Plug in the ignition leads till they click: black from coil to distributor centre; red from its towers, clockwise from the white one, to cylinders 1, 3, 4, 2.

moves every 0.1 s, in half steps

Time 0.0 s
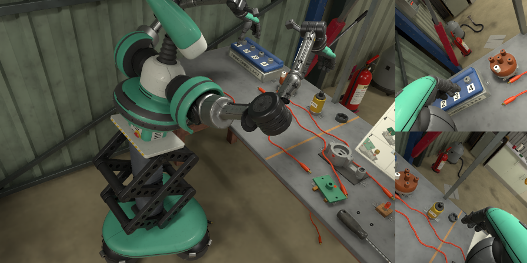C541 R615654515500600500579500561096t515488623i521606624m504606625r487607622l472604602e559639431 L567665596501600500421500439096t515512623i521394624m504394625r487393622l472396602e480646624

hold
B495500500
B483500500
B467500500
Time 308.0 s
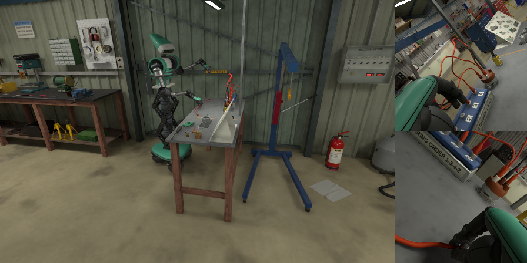C523 R504681871519598499598481491000t515540625i526552626m506551626r490543556l478542551e412623812 L531598962518593468455537581046t515484624i524422626m507423626r490460566l479461559e438591999

R523504451499514508500
R521502459499510506500
R517500468501508506500
R510500480
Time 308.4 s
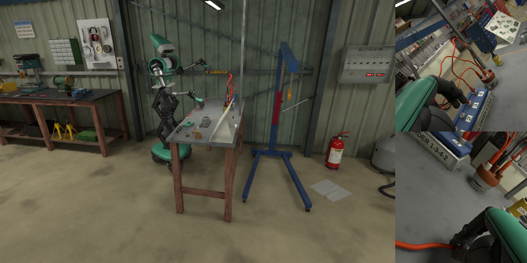C523 R508682862514599498597486483000t515540625i526552626m506551626r490543556l478542551e414621810 L531598962518593468455537581046t515484624i524422626m507423626r490460566l479461559e438591999

hold
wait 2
Rt501520492i496490496m499493496r500500501l500500501
Rt500504497i498503500m500505499r500499502l500500503
Rt500486499i500516500m500516499r500499505l501498506
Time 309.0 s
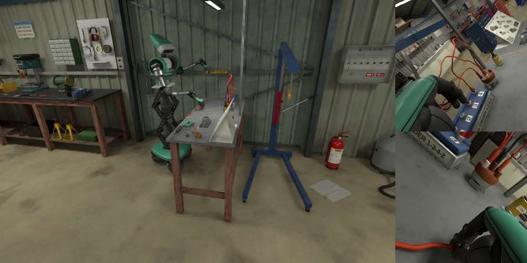C523 R508682861514599498597486482000t515541625i525552626m506552625r490543557l478542552e414621810 L531598962518593468455537581046t515484624i524422626m507423626r490460566l479461559e438591999

Rt500478499i500521500m500521500r500498505l501497507
Rt500479500i499518499m500518501l500499503
Rt500489500r500500502l500500502
Rr500500502l500500502
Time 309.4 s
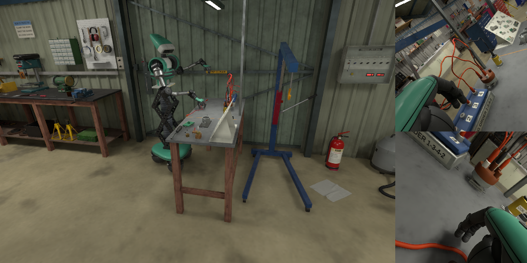C523 R508682861514599498597486482039t515520624i524573625m506573625r490541562l478540557e414621810 L531598962518593468455537581046t515484624i524422626m507423626r490460566l479461559e438591999

Ri500501500
Rr500500502
Rr500500502
hold
Rr500499501
Rr500499501
hold
R500488498
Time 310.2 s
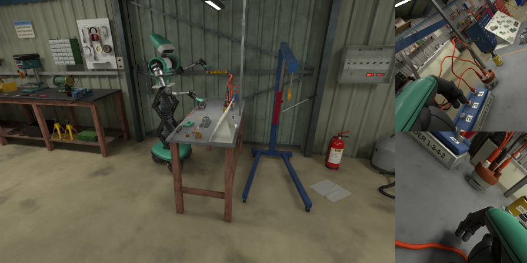C523 R508682861514599498597486482041t515519624i524575625m506574625r490540566l478539559e414621810 L531598962518593468455537581046t515484624i524422626m507423626r490460566l479461559e438591999

R499466496500502500500
R498446488500504500500
R498436476500506500500
R497438464498508500500
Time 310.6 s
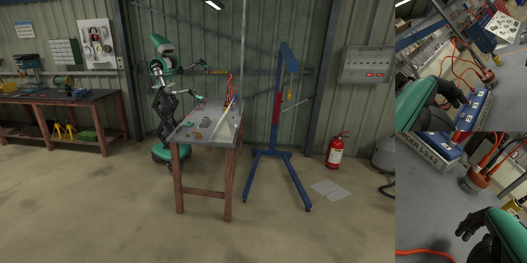C523 R508672858514599497597486480041t515519624i524574625m506574625r490540566l478539559e414620807 L531598962518593468455537581046t515484624i524422626m507423626r490460566l479461559e438591999

R496448458498508500500e496482468
R497458460500508500500
R497466464500506500500
R497478474500504500500
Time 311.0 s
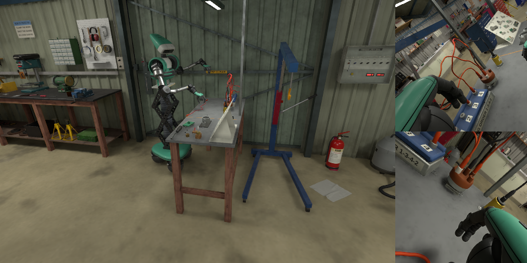C523 R507663850514599496596486474041t515519624i524574625m506574625r490540566l478539559e412616801 L531598961518593468455537581046t515484624i524422626m507423626r490460566l479461559e438591999

R500488488
hold
hold
hold
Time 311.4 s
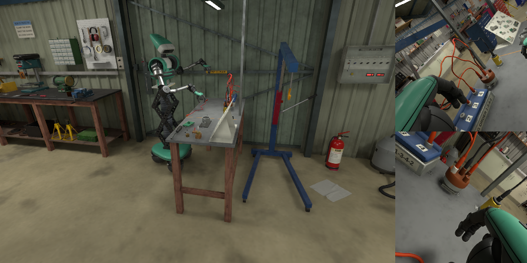C523 R507661848514599496595486474041t515519624i524574625m506574625r490540566l478539559e412616800 L531598962518593468455537581046t515484624i524422626m507423626r490460566l479461559e438591999

R497502486t500498500i500503500m500503500 L497514494502516498500
R497502472500500502500 L492532489506532497500
R497502464t500498500 L489542484508542497500
R497500460500498502500 L488546482507546495500
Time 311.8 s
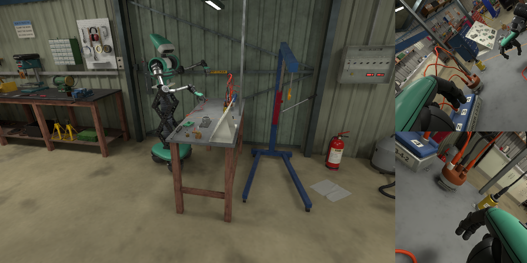C523 R506662843513599496596487474045t515517624i524577625m506577625r490540566l478539559e410614797 L529605959513594468476534591046t515484624i524422626m507423626r490460566l479461559e441590999

R496502456 L488550482507552495500
R495502452500500502500 L488554480507556495500
R494502444499500504500 L488556480509558494500
R495502440e484472466 L488558480509558494500
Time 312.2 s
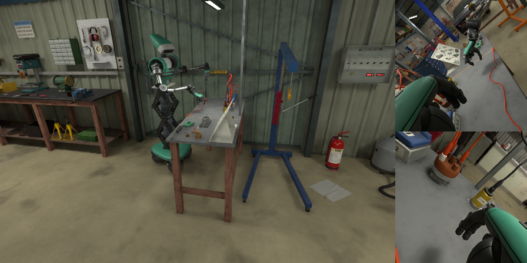C523 R505662832511599496596489474046t515517624i524577625m506577625r490540566l478539559e406611791 L527617955504595471516528594046t515484624i524422626m507423626r490460566l479461559e451589999

R495504438500498502500 L488560480509558494500
R495504438501498504500 L488560480509558494500
R493504438 L488558480509558494500
R495502440500500502500 L488558482509558494500e544500465
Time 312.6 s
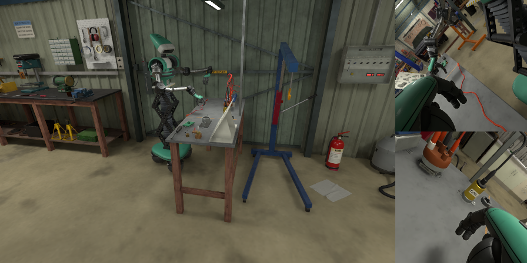C523 R504663818509600496596491475046t515517624i524577625m506577625r490540566l478539559e402605785 L524630951497597476556521580046t515484624i524422626m507423626r490460566l479461559e461594998

R495504440501500504500 L488560482509558494500e544484474
R495504440 L489560486509558494500e542484472
R493504440498500502500 L489560486509558494500e539490466
R493506440498498502500 L491560485509558494500e536490465
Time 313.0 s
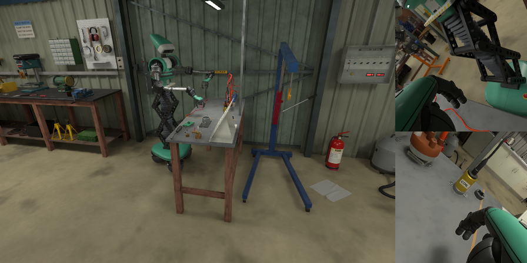C523 R502664806506600496597493476046t515517624i524577625m506577625r490540566l478539559e399600781 L521643948493599486585514550046t515484624i524422626m507423626r490460566l479461559e470591991

R494506444501498504500 L491560485509558494500e534492463
R495506450 L491562485509558492500e530494464
R496506454500500502500 L492560487509556492500e524500465
R497506460 L492558491509554494500
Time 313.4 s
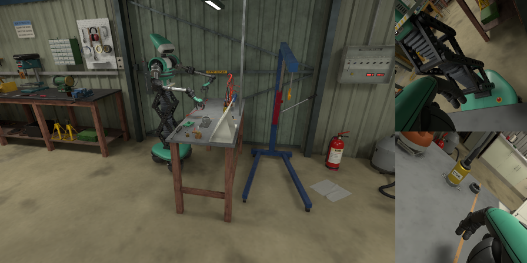C523 R501665795505600497597495476046t515517624i524577625m506577625r490540566l478539559e397596778 L520656946494600495599507511046t515484624i524422626m507423626r490460566l479461559e477590984

R498508466498500502500 L492554491507550495500
R497510472 L495548493507544495500e515502473
R498516480 L497544494506534497500e514500475
R497518486 L497540496504524497500e508506478
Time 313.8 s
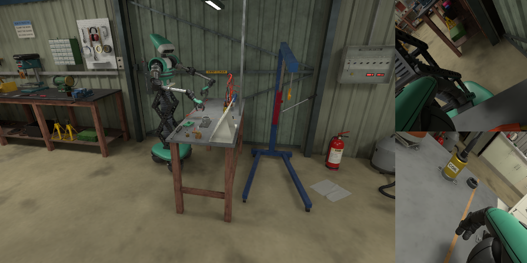C523 R501668790504600496597496476046t515517624i524577625m506577625r490540566l478539559e396595777 L519667945496600501598504482046t515484624i524422626m507423626r490460566l479461559e480591977

R499512494 L498526498502514498500
hold
hold
hold
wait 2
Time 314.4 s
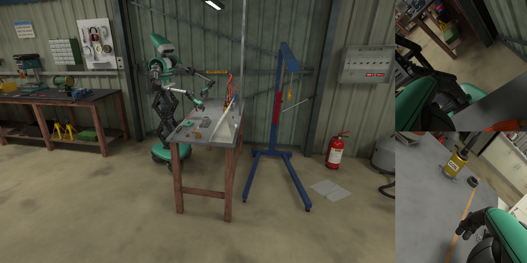C523 R500669789504600496597496476046t515517624i524577625m506577625r490540566l478539559e396595777 L519669945497600502598504478046t515484624i524422626m507423626r490460566l479461559e480592975

B498505495
B495512487
L498500502 B491522478
R499494506500500500500 B488530470
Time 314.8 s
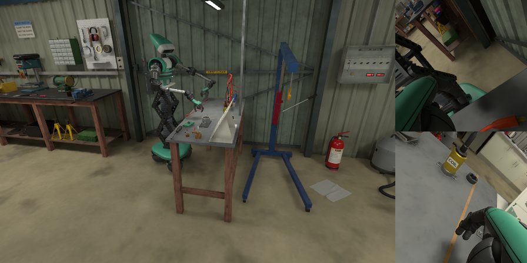C523 R496670790503600497596496473046t515517624i524577625m506577625r490540566l478539559e392595783 L520669944497600502597504475046t515484624i524422626m507423626r490460566l479461559e482592978

B485536463
R499496506 B484540459
B483543457
B484543456
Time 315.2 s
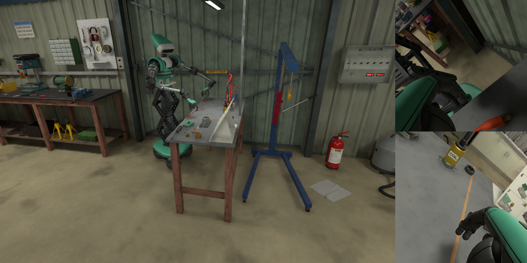C523 R482669799503600496592496462046t515517624i524577625m506577625r490540566l478539559e377595803 L523669950497600502593504464046t515484624i524422626m507423626r490460566l479461559e490592986

B484541457
B486538460
B487533466
B490525474
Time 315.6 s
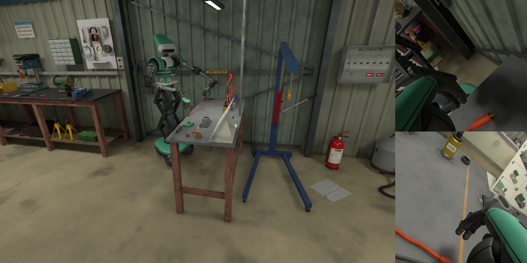C523 R469669808503600496587496451046t515517624i524577625m506577625r490540566l478539559e365595824 L528669953497600502588504453046t515484624i524422626m507423626r490460566l479461559e499592992

B493517483
B497508492
hold
hold
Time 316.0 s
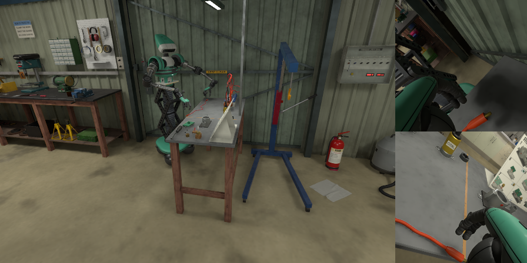C523 R465669811502600496586496448046t515517624i524577625m506577625r490540566l478539559e362595830 L529669953497600503587504450046t515484624i524422626m507423626r490460566l479461559e501592994

hold
hold
hold
hold
